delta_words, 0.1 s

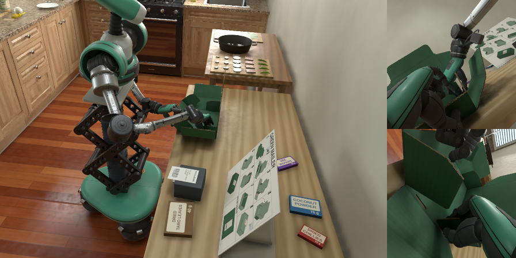R 109 906 1273, 45 89 2, 3 -4 100, 0, tips 17 37 124, 24 50 126, 4 49 124, -12 48 120, -28 88 110. L -23 878 1314, 73 57 -38, -51 82 26, 34, tips 16 -13 110, 16 -81 110, 6 -43 74, -10 -40 66, -22 -39 60. Base. Camera 935, 3 57 82, 100 -5 0

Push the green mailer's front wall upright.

R left 1 down 5 tipnear 1 tipright 2 open 1t503516495i496487495m501498499r500500500l500501499 L right 28 up 13 near 4 tipright 1 open 1t500501500m500500500r500500499l500500499 B500500500
